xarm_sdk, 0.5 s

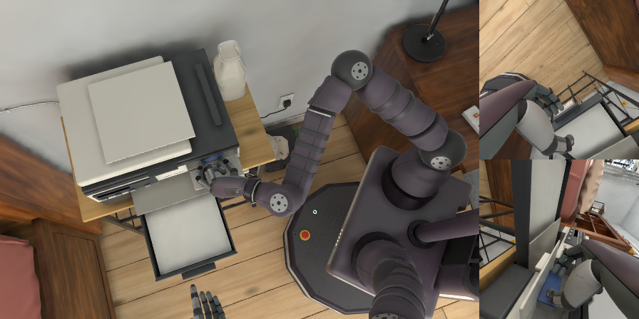R 619 110 967, 73 -55 -40, 60 80 0, 28, tips 15 20 140, 24 64 141, 7 63 141, -9 33 70, -22 32 63. L 497 445 957, 65 -66 -37, 27 -26 93, 50, tips 15 -9 139, 21 -74 141, 4 -74 140, -13 -75 136, -28 -78 121. Camera 424 349 1977, 13 -27 -95, -90 -44 1
right.set_servo_cartesian([618.6, 109.8, 967.3, 180.0, 66.2, 143.0])
right.set_gripper_position(209)
right.move_thumb(15.1, 20.1, 139.7)
right.move_index(24.0, 63.6, 140.5)
right.move_middle(6.7, 62.9, 140.6)
right.move_ring(-8.8, 32.6, 69.7)
right.move_little(-22.3, 31.8, 63.2)
left.set_servo_cartesian([496.7, 444.6, 956.8, 111.9, 0.2, 44.9])
left.set_gripper_position(371)
left.move_thumb(14.8, -9.2, 139.4)
left.move_index(20.5, -74.1, 140.7)
left.move_middle(4.1, -74.0, 140.3)
left.move_ring(-12.7, -75.3, 136.0)
left.move_little(-27.6, -77.8, 120.7)

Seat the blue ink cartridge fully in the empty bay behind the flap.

right.set_servo_cartesian([629.1, 98.3, 967.7, 179.9, 66.2, 142.9])
right.set_gripper_position(208)
right.move_thumb(14.8, 19.4, 140.0)
right.move_index(24.0, 63.4, 140.6)
right.move_middle(6.7, 63.1, 140.7)
right.move_ring(-8.8, 32.6, 69.8)
right.move_little(-22.3, 31.8, 63.3)
left.set_servo_cartesian([496.5, 444.7, 956.9, 111.9, 0.1, 44.9])
left.move_thumb(14.6, -9.0, 139.4)
left.move_middle(4.1, -74.0, 139.9)
left.move_ring(-12.9, -75.2, 135.7)
left.move_little(-27.5, -77.9, 120.8)
